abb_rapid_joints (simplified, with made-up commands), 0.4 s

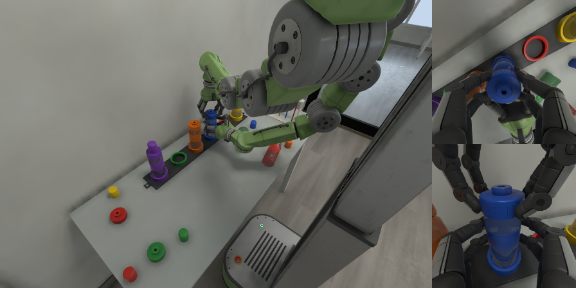R joints -32 -8 7 64 66 52 12, 548 -112 847, 95 -22 -21, -23 -97 0, 49, tips 18 -33 147, 18 31 145, -18 32 145, -18 -35 147. L joints -33 39 10 41 145 109 -123, 551 -112 903, 0 0 -100, -52 -85 0, 39, tips 20 27 146, 18 -28 146, -18 -28 146, -18 28 145. Torso joints 821. Base. Camera -4 535 1507, 45 -57 -69, -77 -64 2
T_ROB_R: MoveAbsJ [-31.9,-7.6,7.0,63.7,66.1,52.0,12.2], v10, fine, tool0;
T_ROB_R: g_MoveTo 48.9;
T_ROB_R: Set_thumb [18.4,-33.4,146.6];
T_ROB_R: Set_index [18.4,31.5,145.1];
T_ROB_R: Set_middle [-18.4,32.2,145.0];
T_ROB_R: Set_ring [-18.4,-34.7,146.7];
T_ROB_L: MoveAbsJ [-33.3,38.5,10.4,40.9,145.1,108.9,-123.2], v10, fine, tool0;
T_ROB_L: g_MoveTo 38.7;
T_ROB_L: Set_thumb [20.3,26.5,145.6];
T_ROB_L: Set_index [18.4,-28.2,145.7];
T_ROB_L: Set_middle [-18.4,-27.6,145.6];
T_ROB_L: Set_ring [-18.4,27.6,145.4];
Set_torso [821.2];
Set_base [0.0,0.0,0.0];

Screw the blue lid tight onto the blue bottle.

T_ROB_R: MoveAbsJ [-31.7,-8.1,7.0,64.3,66.0,51.2,12.6], v10, fine, tool0;
T_ROB_R: g_MoveTo 53.4;
T_ROB_R: Set_thumb [18.4,-36.3,146.9];
T_ROB_R: Set_index [18.4,33.0,145.5];
T_ROB_R: Set_middle [-18.4,33.8,145.3];
T_ROB_R: Set_ring [-18.4,-37.3,147.3];
T_ROB_L: MoveAbsJ [-33.3,38.1,10.9,41.2,144.9,109.5,-124.1], v10, fine, tool0;
T_ROB_L: g_MoveTo 43.3;
T_ROB_L: Set_thumb [20.5,29.1,145.4];
T_ROB_L: Set_index [18.4,-30.8,146.0];
T_ROB_L: Set_middle [-18.4,-29.2,146.0];
T_ROB_L: Set_ring [-18.4,30.3,145.7];
Set_base [0.0,0.1,0.0];
